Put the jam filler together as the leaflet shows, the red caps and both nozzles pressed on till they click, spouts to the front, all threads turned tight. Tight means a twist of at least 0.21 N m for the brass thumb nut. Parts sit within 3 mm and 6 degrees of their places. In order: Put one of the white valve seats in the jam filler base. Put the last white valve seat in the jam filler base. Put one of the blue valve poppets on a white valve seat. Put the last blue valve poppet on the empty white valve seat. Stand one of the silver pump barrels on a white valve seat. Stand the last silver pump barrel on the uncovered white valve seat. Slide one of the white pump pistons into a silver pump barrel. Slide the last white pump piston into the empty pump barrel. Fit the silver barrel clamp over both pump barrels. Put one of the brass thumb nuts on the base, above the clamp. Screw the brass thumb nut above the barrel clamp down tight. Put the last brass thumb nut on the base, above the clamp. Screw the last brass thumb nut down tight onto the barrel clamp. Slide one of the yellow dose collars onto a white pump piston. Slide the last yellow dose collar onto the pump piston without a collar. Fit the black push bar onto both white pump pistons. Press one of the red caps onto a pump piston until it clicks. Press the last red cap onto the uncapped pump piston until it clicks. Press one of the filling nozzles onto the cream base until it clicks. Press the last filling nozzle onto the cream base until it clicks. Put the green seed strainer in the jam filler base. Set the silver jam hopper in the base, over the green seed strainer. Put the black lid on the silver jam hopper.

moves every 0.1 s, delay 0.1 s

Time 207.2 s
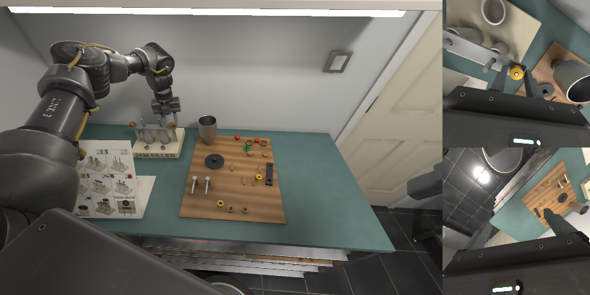C546 R563543264489598516417482553110e629487223 L443626403500600499596500529036e421542349 E521546

L500500500501445500500
L500499500501446500500e497498499
L500500499500446500500e501497500
L500499500500445500500
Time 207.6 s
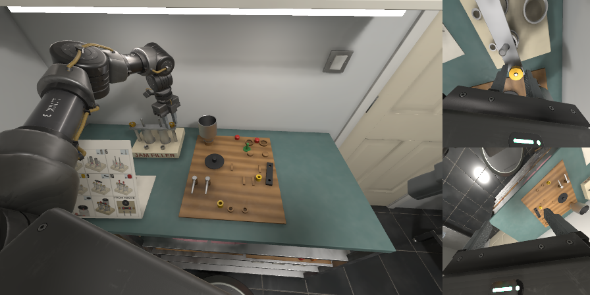C546 R563543264489598516417482553110e629487223 L442626403500600500547500588036e420542349 E521546

L500500500500444500500e500501500
L500500500500445500500e501498500
L501500499500446500500
L500499499500445500500e500499500
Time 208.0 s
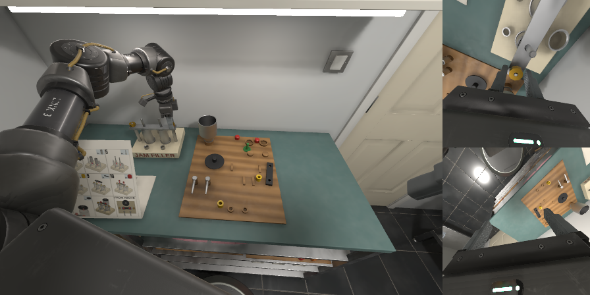C546 R563543264489598516417482553110e629487223 L443626403500600500471500596036e421541348 E521546

L499500500500445500500
L500499500500445500500e501499500
L500500500500445500500
L500500500500445501500e501499500
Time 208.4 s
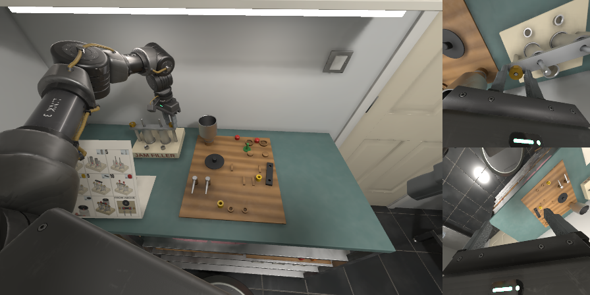C546 R563543264489598516417482553110e629487223 L443626403500600500412500547036e421542349 E521546

L500500500500445501500
L500500500500457500500
L500500499500477500500
hold
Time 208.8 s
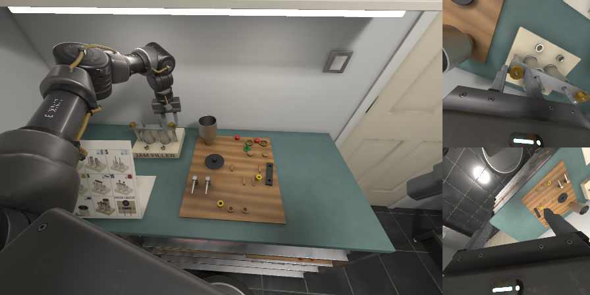C546 R563544264489598516417482553110e629487223 L443626403499600499403499477036e421543349 E521546

hold
L500500500
L500500500500500500482
hold
hold
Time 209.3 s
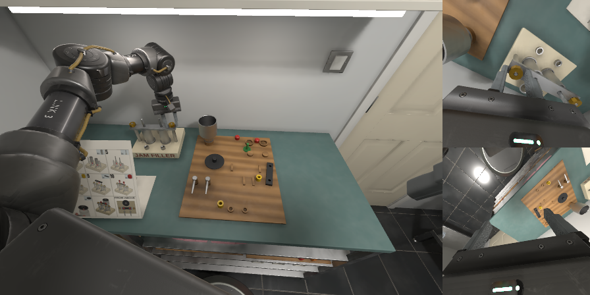C546 R563544264489598516417482553110e629487223 L443626403499600499404499471036e421543349 E521546

hold
hold
hold
L500500500500504500500
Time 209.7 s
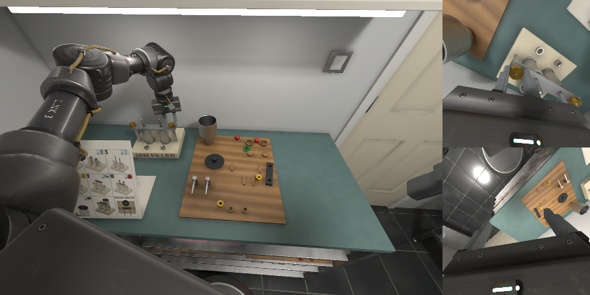C546 R563544264489598516417482553110e629487223 L443626403499600499404499471028e421543349 E521546

L500500500500522500500
L500500500500542500500e499490498
L500500500500553499500
L500500500500555499500
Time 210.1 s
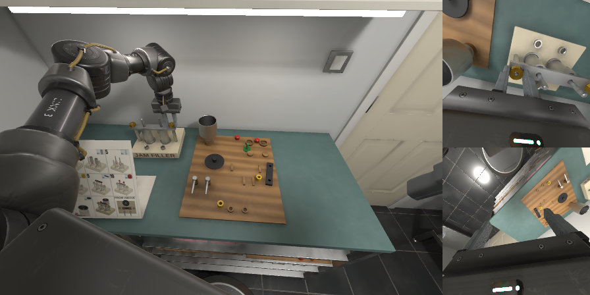C546 R563543264489598516417482553110e629487223 L443626403499600500400499510028e421542349 E521546

L500500500500555500500
L500499500500554500500
L499499500499555500500
L499499500499555500500e502498500
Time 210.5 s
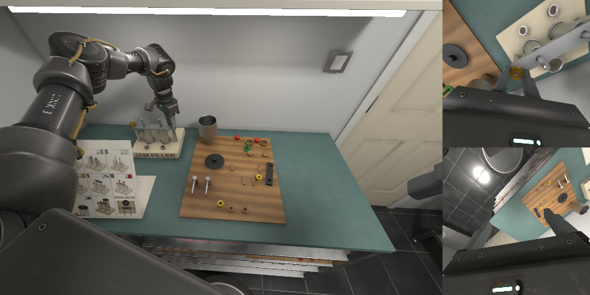C546 R563543264489598516417482553110e629487223 L443626403500600500436500577028e421538348 E521546

L499499500500555500500
L500499500500555500500e500500500
L500499500500554500500e499502500
L500499500500555500500
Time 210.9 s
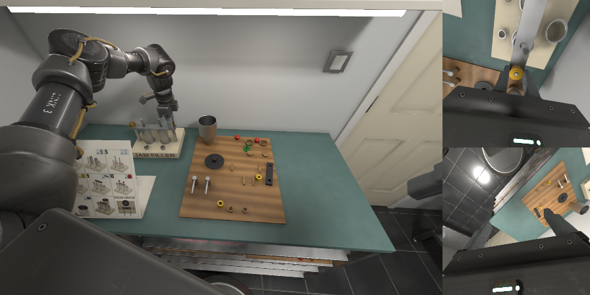C546 R563543264489598516417482553110e629487223 L443626403499600500509500600028e422537348 E521546

L500499500499555500500e501500500
L500499500499555500500
L500499500499555500500e501500500
L500499500500555500500
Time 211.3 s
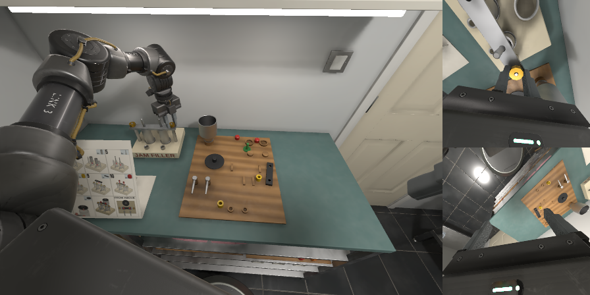C546 R563543264489598516417482553110e629487223 L443626403500600500582501557028e422537348 E521546

L499499500500554500500e499501500
L499499500500555500500
L500499500500554500500e500500500
L500499500500555500500e499502500
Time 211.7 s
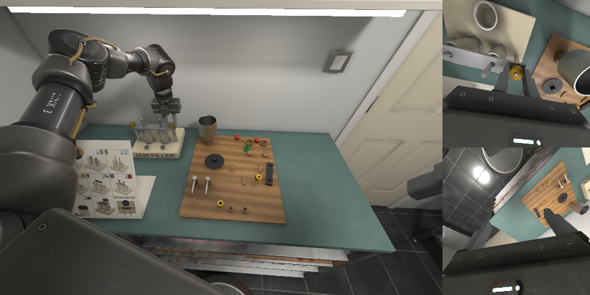C546 R563543264489598516417482553110e629487223 L443626403499600500600501492028e422537348 E521546

L500499500500555500500
L500499500499555500500e501500500
L500499500499554500500e502502501
L500499500499555500500
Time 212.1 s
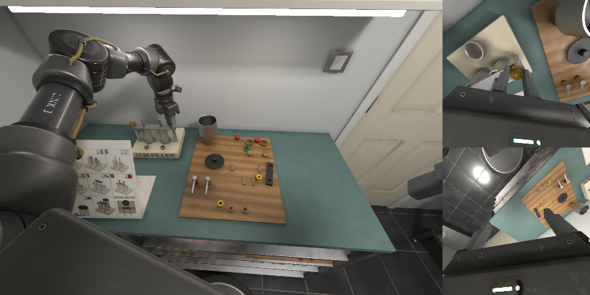C546 R563543264489598516417482553110e629487223 L443626403499600500566500425028e422537348 E521546

L500499500500555499500e499500500
L500499500500551499500
L499499500500534500500
hold
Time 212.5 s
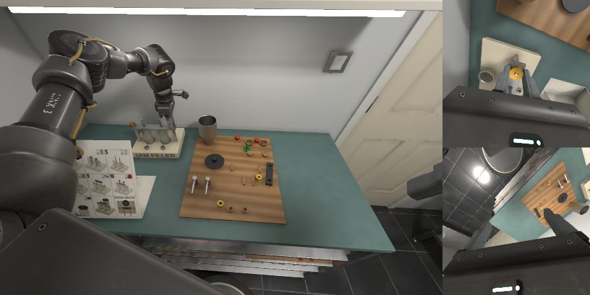C546 R563543264489598516417482553110e629487223 L443626403500600500499500400027e421537348 E521546

hold
hold
L500499500500501500500
L500499500500501500510
L500499500500501500508
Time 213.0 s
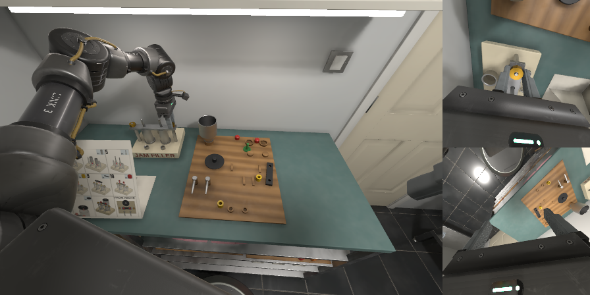C546 R563543264489598516417482553110e629487223 L443626403500600500494500400027e422537348 E521546

hold
hold
L500495499
L501486498
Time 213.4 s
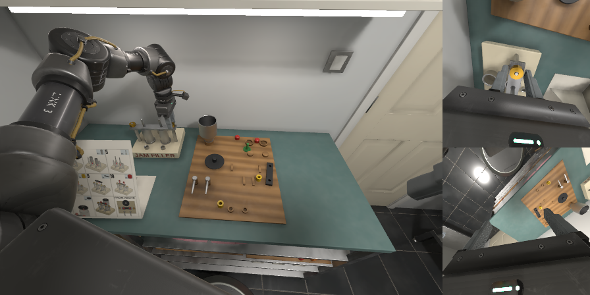C546 R563543264489598516417482553110e629487223 L443626403500600500493500400035e422537348 E521546

L506480492500502499500
L514479481500505496500
L523487469499508494500
L528498460498511493500
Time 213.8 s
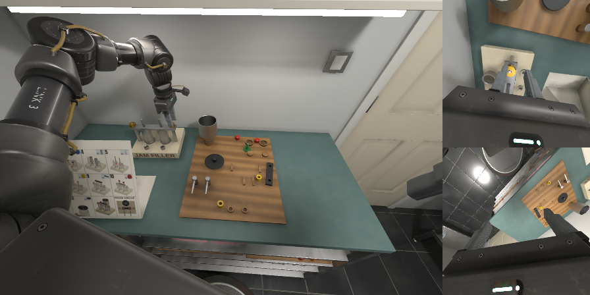C546 R563544264489598516417482553110e629487223 L446619398503600500488500401035e418532346 E521546

L532508455498513492500
L534514454497513491500
L533518454497512491500
L533520455497512492500
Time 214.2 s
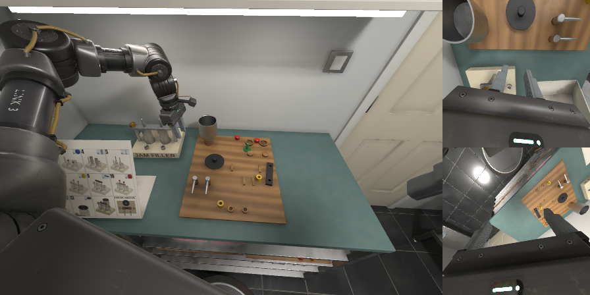C546 R563543264489598516417482553110e629487223 L460622380513599496471500404035e409532343 E521546

L533522455496512492500
L532523455496512492500
L531523455496512492500
L531523455495512492500
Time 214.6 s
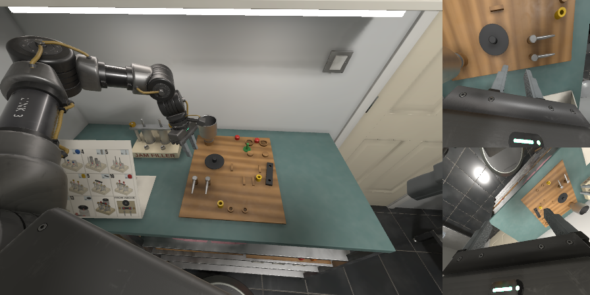C546 R563543264489598516417482553110e629487223 L473631362522597489455500411035e406539344 E521546

L532523454495512492500e511519506
L531523455495512492500e513518507
L531523455495512493500
L531523455494512493500
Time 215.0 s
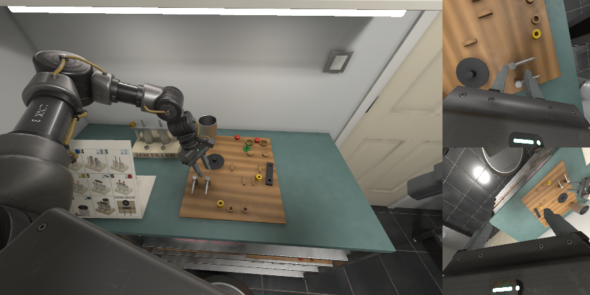C546 R563544264489598516417482553110e629487223 L486640344529593478440500420035e410546346 E521546

L529522457494511494500
L527519460495510494500
L522516467496508495500
L516512475497506497500
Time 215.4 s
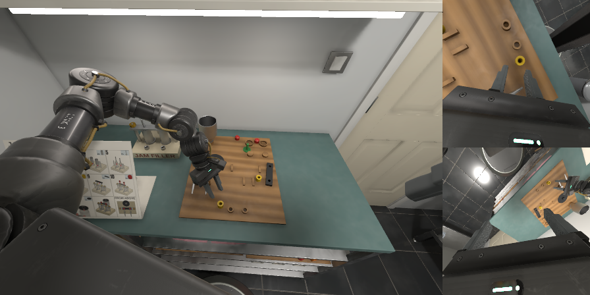C546 R563544264489598516417482553110e629487224 L498650325533588465428499431035e421558349 E521546

L509507485498504498500
L504503494
hold
hold
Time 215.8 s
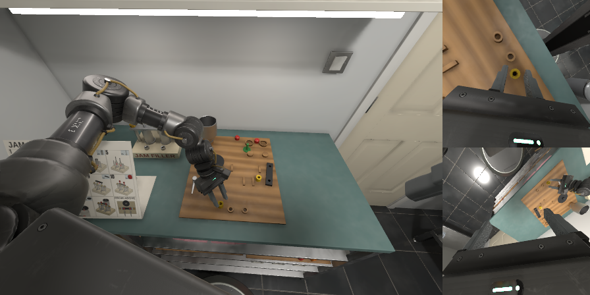C546 R563544264489598516417482553110e629487224 L501652322533587463426499433035e424561350 E521546

hold
L499507500
L498515500
L498518500
L499515500
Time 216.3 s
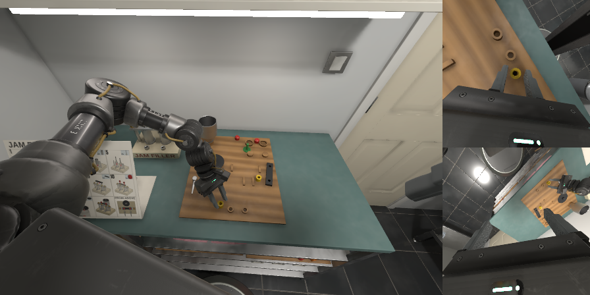C546 R563544264489598516417482553110e629487224 L500656322533587463426499433035e424563350 E521546

L500509500
hold
L500500500500500499500
L500500500500500499480
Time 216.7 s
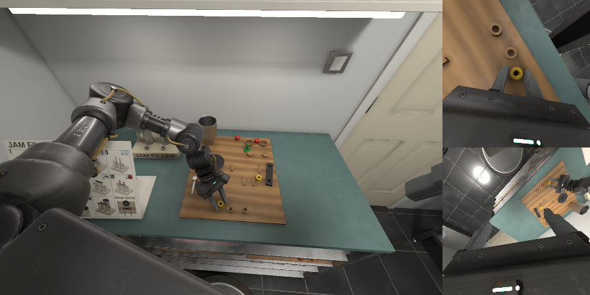C546 R563544264489598516417482553110e629487224 L500659322533587463426500433035e424566350 E521546

hold
hold
hold
hold
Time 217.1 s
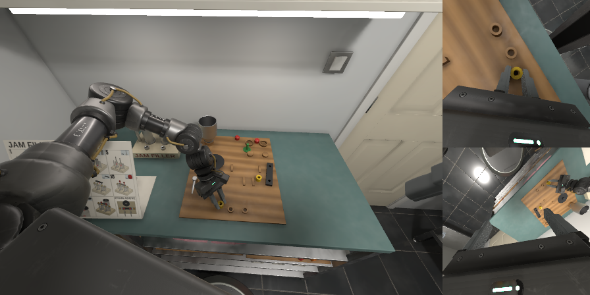C546 R563544264489598516417482553110e629487224 L500659322534586463426500433023e424566349 E521546

hold
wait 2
L499489501e498490501
L497479503500499500500e494482501
L488471512500494500500
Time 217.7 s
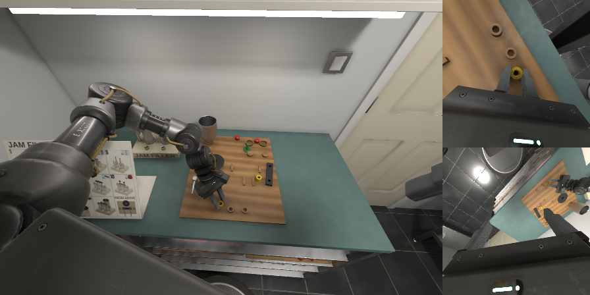C546 R563544264489598516417482553110e629487223 L500658322534586463426500433023e424564349 E521546

L477469522500490500500
L469470531500486500500
L465473537499484500500
L465475539499484500500
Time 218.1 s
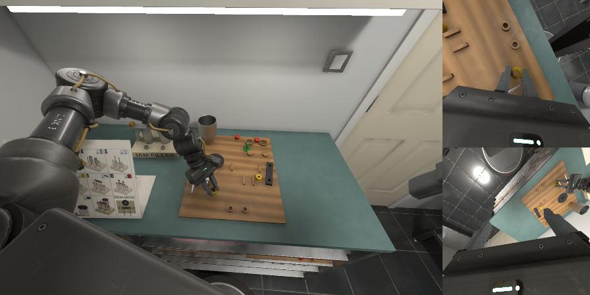C546 R563543264489598516417482553110e628487223 L492644330538587468435501424023e410555347 E521546

L467474541500483501500
L468474542500483501500e468485482
L467474541500483500500e470485481
L466474542500483500500
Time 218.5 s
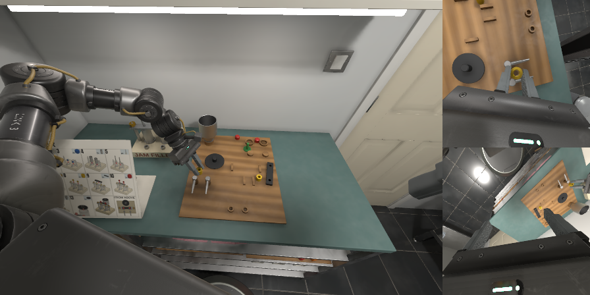C546 R563543264489598516417482553110e629487223 L478634347545586477455500411023e395549339 E521546

L466474542500483500500
L466474542500483500500
L465475542500483501500
L463479542500482501500
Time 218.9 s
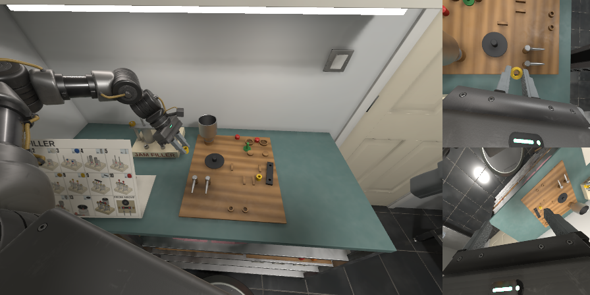C546 R563542264489598516417482553110e629486223 L462621366550586490481500402023e383543330 E521546

L461483542500482500500
L459485541501482500500e492493492
L457485541501482501500e494492494
L456485538501481501500
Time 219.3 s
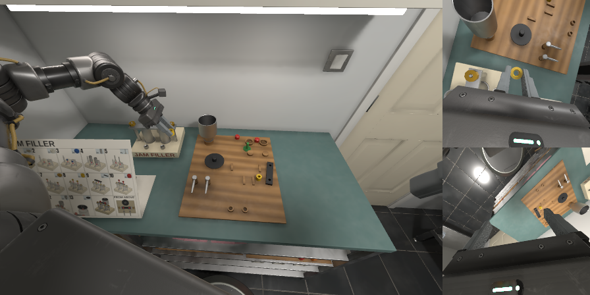C546 R563543264489598516417482553110e629486223 L448615381551586501503499400023e380542328 E521546

L454486536500481500500
L452486533500482500500
L450487530500482501500
L453493524500484501500
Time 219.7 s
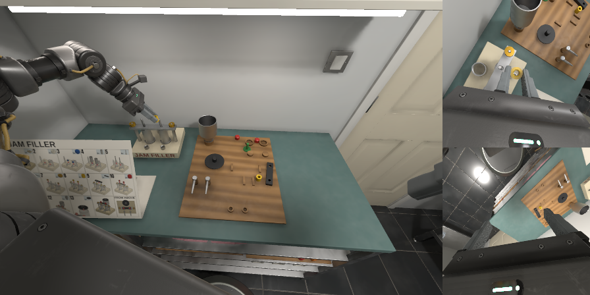C546 R563543264489598516417482553110e629487223 L429609396549586514529499404023e378541326 E521546

L459501519501486501500
L471510512501491501500
L485515506500495501500
L495512502
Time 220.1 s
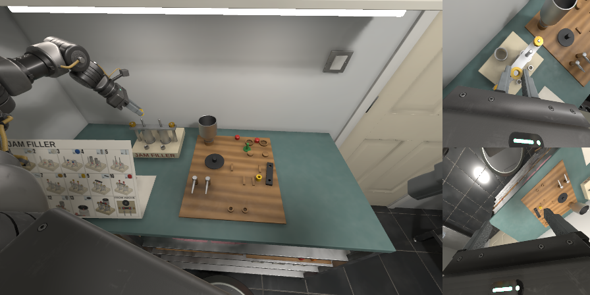C546 R563543264489598516417482553110e629487223 L412609404545586524547500412023e377542325 E521546

hold
hold
hold
hold
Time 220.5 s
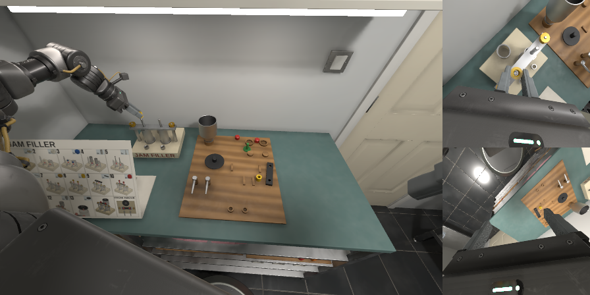C546 R563543264489598516417482553110e629487223 L411612404544587524548500413023e377543325 E521546

L500502500
L500506500501500500500
L500511500
L500516499
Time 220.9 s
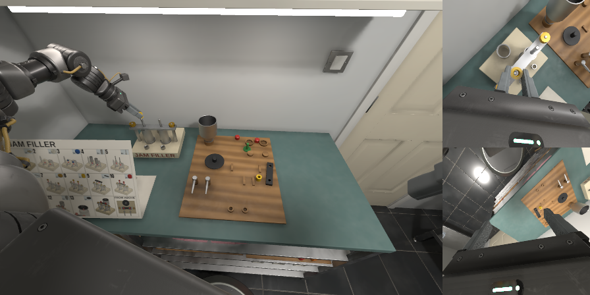C546 R563543264489598516417482553110e629487223 L411614404544586525548500412023e376544324 E521546

L500520499
L500522500
L500520501
L500517500
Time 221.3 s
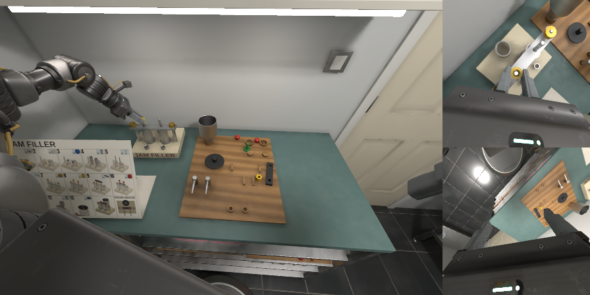C546 R563543264489598516417482553110e629487223 L411621404544586525548500412023e376547325 E521546

L500510499
L500504499
hold
hold
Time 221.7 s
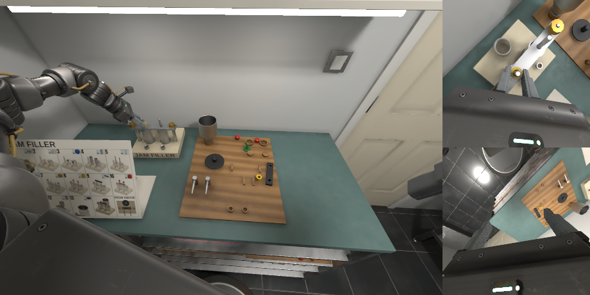C546 R563543264489598516417482553110e629487223 L411625404544586525548501413023e376549325 E521546

hold
L500501500500500500510
L500501500500500500508
hold
hold
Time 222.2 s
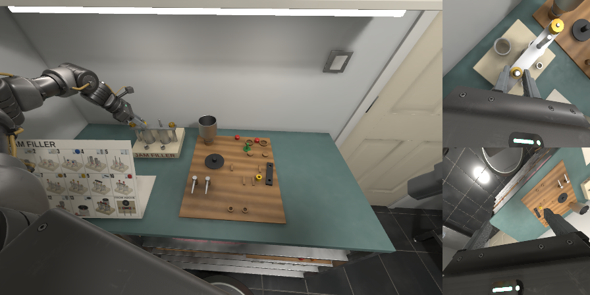C546 R563543264489598516417482553110e629487223 L411626404544586525548500413031e376549325 E521546

L500494500
L500484500
L502471499
L505461498
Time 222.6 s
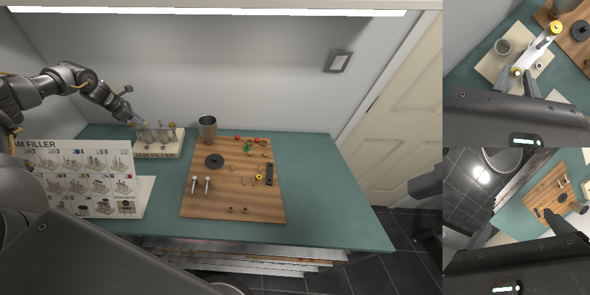C546 R563543264489598516417482553110e629487223 L411623404544586525548500413031e376548325 E521546

L515461494500501500500e499480496
L529468488500502500500e499484496
L542482483499503500500
L550495480499503500500
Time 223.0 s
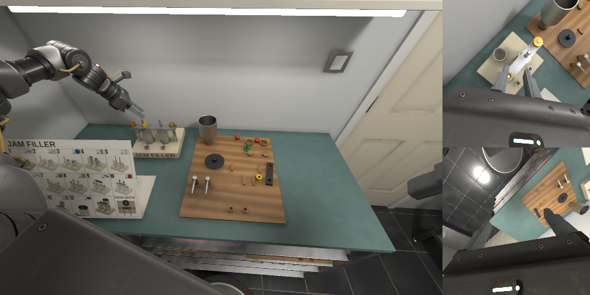C546 R563543264489598516417482553110e629487223 L419607401544586524547501412031e375541323 E521546

L554505479500504500500
L554512479500504500500
L553516479500504499504
L554519479500504499500
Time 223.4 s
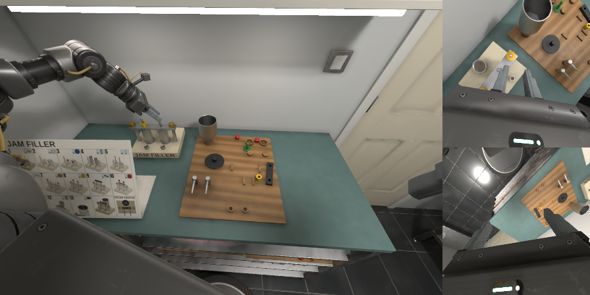C546 R563543264489598516417482553110e629487223 L438609394545587522543501410031e376542324 E521546

L553520479500504499500e516504515
L552521479500504500500e521503518
L552522479500503500500e523505519
L553521479500503500500e526505520
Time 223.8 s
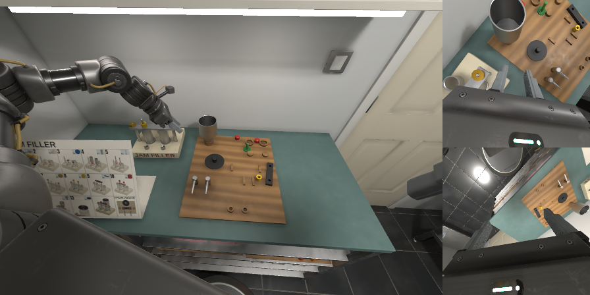C546 R563544264489598516417482553110e629487223 L460618385546587520538501408035e383544330 E521546

L553521479500504499500
L551521479500504499500
L552521479500504500500
L552520479500503500500
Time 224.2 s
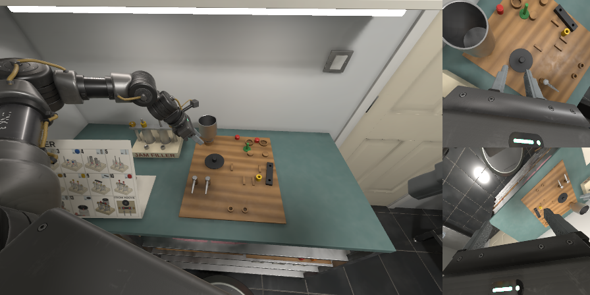C546 R563543264489598516417482553110e629487223 L481626377547586517534500406035e395547339 E521546

L552521479500503500500e542511519
L552521479500503500500e545511517
L552520480500504500500e549512516
L552521479500504500500e549514513
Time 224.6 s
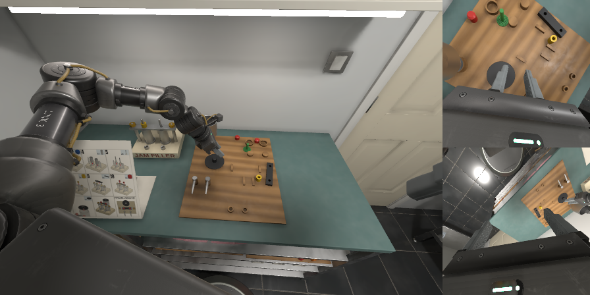C546 R563544264489598516417482553110e629487223 L503635368548587515529500404035e413552347 E521546

L552520479500504499500e549515509
L552521479500503500500
L549520481500503500500
L545518482500503500500
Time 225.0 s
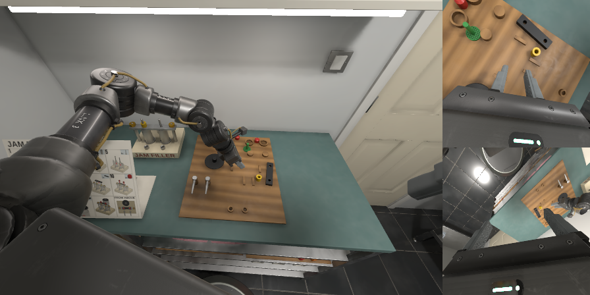C546 R563543264489598516417482553110e629487223 L524644360548587512524500403035e434558351 E521546

L538515484500503499500
L528510488
L517507493
L507502497
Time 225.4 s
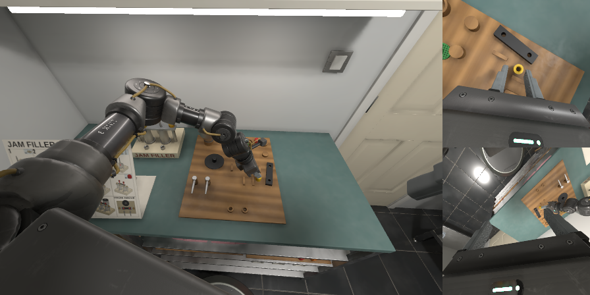C546 R563543264489598516417482553110e629487223 L540650354549587510520500402035e449564351 E521546

hold
L499500500
hold
L500502500
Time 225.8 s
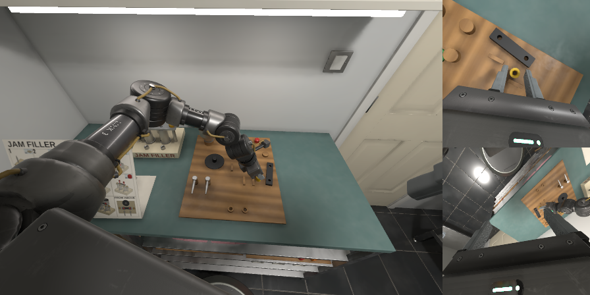C546 R563543264489598516417482553110e629487223 L542651353549586510521500402035e451565351 E521546

L500508500500500501500
L500516500
L500518500
L499516500
